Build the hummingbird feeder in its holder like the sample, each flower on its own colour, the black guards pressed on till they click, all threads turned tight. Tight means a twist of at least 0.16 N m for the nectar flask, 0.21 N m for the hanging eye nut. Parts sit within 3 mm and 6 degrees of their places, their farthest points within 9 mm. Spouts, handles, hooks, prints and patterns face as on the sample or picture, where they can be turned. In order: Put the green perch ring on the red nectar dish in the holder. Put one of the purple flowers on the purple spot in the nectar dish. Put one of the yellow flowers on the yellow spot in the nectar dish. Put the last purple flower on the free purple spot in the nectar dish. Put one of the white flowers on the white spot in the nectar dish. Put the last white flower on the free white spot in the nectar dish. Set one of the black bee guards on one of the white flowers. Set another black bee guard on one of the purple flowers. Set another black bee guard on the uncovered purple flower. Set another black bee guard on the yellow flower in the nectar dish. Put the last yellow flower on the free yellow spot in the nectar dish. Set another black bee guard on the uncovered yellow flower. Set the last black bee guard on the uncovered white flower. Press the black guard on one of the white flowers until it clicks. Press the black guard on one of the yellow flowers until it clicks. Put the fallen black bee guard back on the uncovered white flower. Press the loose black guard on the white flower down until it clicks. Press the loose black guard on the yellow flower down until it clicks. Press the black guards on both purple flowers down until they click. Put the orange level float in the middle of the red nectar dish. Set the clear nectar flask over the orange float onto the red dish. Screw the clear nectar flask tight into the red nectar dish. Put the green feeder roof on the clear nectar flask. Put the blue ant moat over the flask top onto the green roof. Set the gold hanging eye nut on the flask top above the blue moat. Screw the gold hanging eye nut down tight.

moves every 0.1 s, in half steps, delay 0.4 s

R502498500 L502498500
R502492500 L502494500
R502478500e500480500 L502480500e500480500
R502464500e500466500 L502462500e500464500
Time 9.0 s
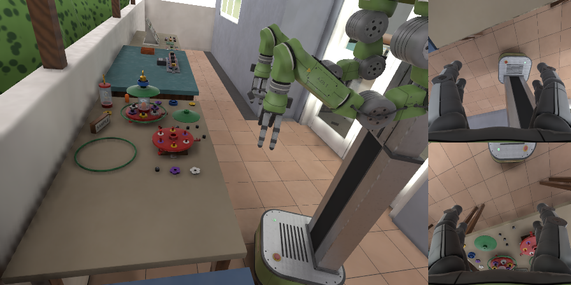C532 R561592505500600500483500401126t518426647i518574647m482574647r482426647e633557507 L555592419500600500517500599126t518574647i518426647m482426647r482574647e627557411

R502454500e500456500 L502452500e498456500
R504456500e500458500 L504456500e500458500
R502466500e500468500 L502468500e500468500
Re500484500 L502484500e500484500
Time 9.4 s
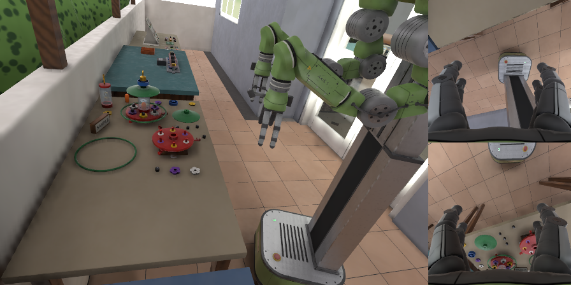C532 R561589505500600500483500401126t518426647i518574647m482574647r482426647e633555507 L555589419500600500517500599126t518574647i518426647m482426647r482574647e627555411

hold
hold
hold
hold
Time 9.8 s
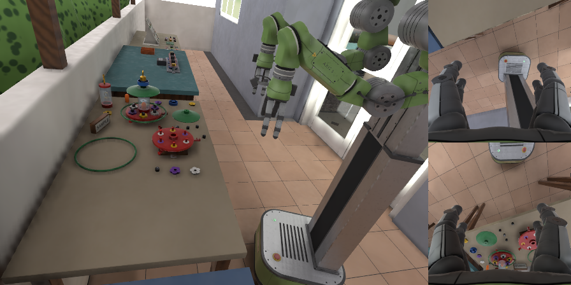C532 R561581505500600500483500401126t518426647i518574647m482574647r482426647e633547507 L555582419500600500517500599126t518574647i518426647m482426647r482574647e627547411

hold
hold
hold
hold
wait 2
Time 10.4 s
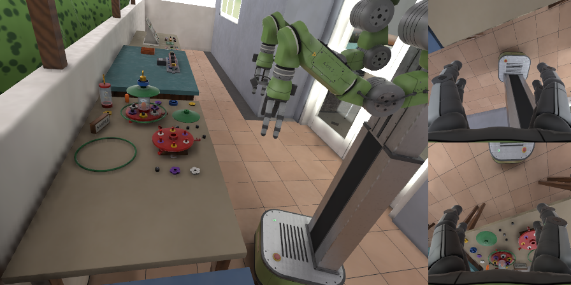C532 R561581505500600500483500401126t518426647i518574647m482574647r482426647e633546507 L555582419500600500517500599126t518574647i518426647m482426647r482574647e627546411

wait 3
R496490477500494500500t500503500i500497500m500497500r500503500 L490498479500508500500t500497500i500504500m500504500r500496500
R489482455500488500500t500509500i500491500m500491500r500509500 L477498455500516500500t500491500i500509500m500509500r500491500
R478472427500484500500t500512500i500488500m500488500r500512500 L462500427500522500500t500488500i500512500m500512500r500488500
R470470408500482500500t500510500i500489500m500489500r500511500 L454502409500526500500t500490500i500511500m500511500r500489500
R465470394500482502500t500507500i500490500m500490500r500511500 L447500398500528502500t500493500i500511500m500511500r500489500
R466478390500482502500t500506500i500489500m500489500r500511500 L447498398500528502500t500494500i500511500m500511500r500489500
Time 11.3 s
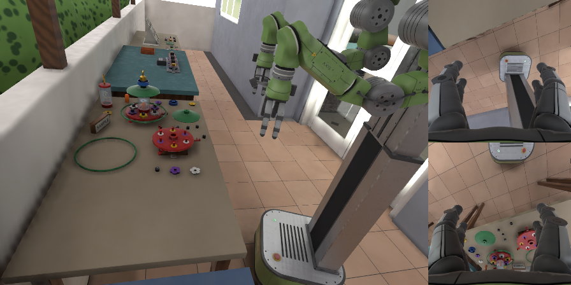C532 R560580502500600500486500401126t518428647i518572647m482572647r482428647e632546506 L554581416500600500521500598126t518572647i518429647m482429647r482571647e626546411

R468486388498480500500t500505500i500489500m500489500r500511500 L447496398498528502500t500495500i500511500m500511500r500489500e437492467
R468494390498480500500t500506500i500489500m500489500r500511500e449482452 L447496398498528502500t500494500i500511500m500511500r500489500e438484461
R468498390498480502500t500507500i500489496m500489496r500511496e451476448 L447498398498528502500t500493500i500511500m500511500r500489500e436482457
R466498390498480502500t500508499i500489491m500489491r500511491e452472445 L447498398498528502500t500492500i500511500m500511500r500489500e435482453
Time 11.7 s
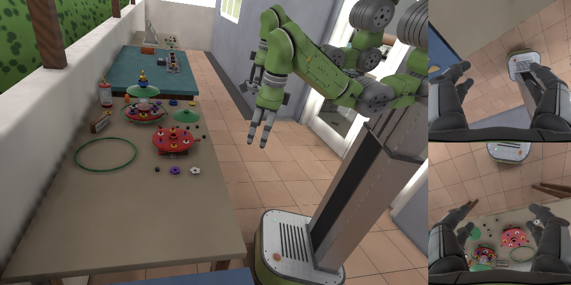C532 R553575483500600501498501400101t518441647i518557647m482557647r482443647e625541501 L543582398500600501538499592100t518559647i518443647m482443647r482557647e616547408

R466498390498480502500t500508500i500488486m500488486r500512486e450474440 L449498396498528502500t500491500i500512500m500512500r500488500e439476449
R465498392498482502500t500509495i500489487m500489487r500511487e470486465 L453496394500526502500t500491500i500512500m500512500r500488500e443472446
R467500396498482502500t500509492i500489492m500489492r500510492 L465496392498528502500t500491500i500512500m500512500r500488500
R470500402498480502500t500509489i500490497m500490497r500510497 L478496391498528504500t500491500i500505500m500505500r500495500
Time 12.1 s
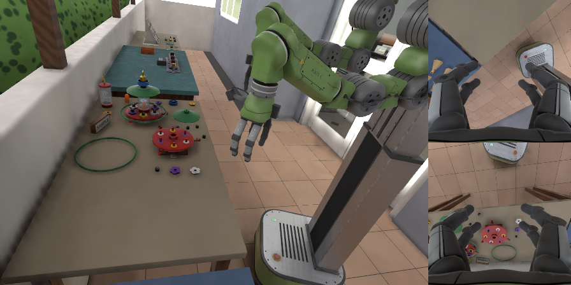C532 R546574460501600501512501401078t518449647i518543645m482543645r482457645e614536491 L532582377501600501556499583079t518551647i518456647m482456647r482544647e603544400

R475496417498480502500t500512488r500506499 L496496389498528504500t500488500i500506500m500506500r500494500
R481498434498482502500t500511492i500495500m500495500r500505500 L514496389498528502500t500488500
R487498454498484502500t500508496i500495500m500495500r500505500 L539496396498528502500t500495499i500510498m500510498r500490498
R493498473498488502500t500506499i500496500m500496500r500505500 L559496404498528502500t500483494i500528490m500528490r500472490
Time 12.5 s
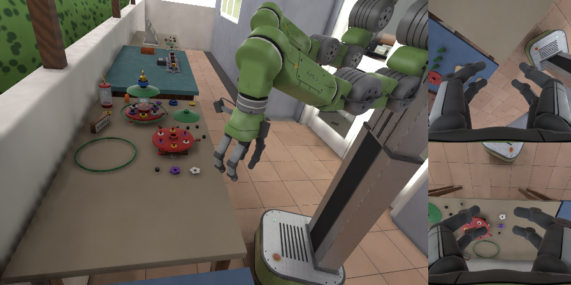C532 R539574438501600501526501403052t518461641i518529631m482529631r482471631e604530478 L523582355501600501571499571054t518540647i518470647m482470647r482530647e591538389

R497498490t500505500 L579498418498528502500t500495499i500505499m500505499r500495499
Rt500507500 L592496431498526500500t500500501i500492502m500492502r500508502
Rt500506497i500492496m500492496r500507496 L603498445500526500500
Rt500501500i500499500m500499500r500501500 L608498453500528500500i500490502m500490502r500510502
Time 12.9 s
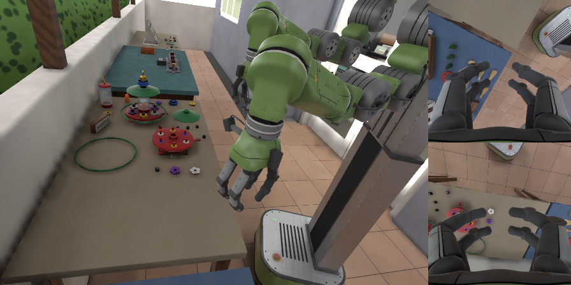C532 R534574424501600501538500408031t518474631i518521631m482521631r482479631e597525468 L528582329500600501585499553028t518526645i518482645m482482645r482518645e589537374

Rt500502498i500496498m500496498r500504498e496502498 L611498460500528500500e557506496
Rt500500501i500503502m500503502r500497502 L610498466498528498500
Ri500503501m500503501 L612498468498526498500
L614500470500526498500
